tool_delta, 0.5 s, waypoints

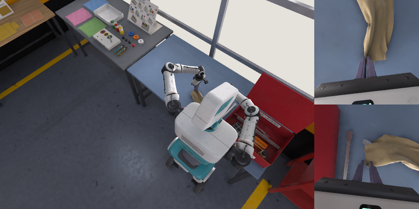R 421 1462 772, -5 100 -5, -70 0 71, 20. L 240 1466 953, -5 100 -4, -71 -6 -70, 5. Base. Camera 1489, -7 87 48, 100 8 0

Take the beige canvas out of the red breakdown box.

R512494468500500500500 L500500500499501500495 B500500500
